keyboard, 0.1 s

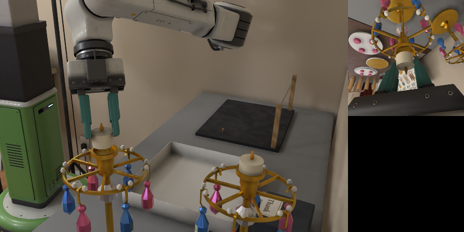R -122 262 551, 14 84 -52, 97 -1 25, 36. Base. Camera 1367, 1 39 92, 100 -1 0

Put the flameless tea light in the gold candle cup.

> x6
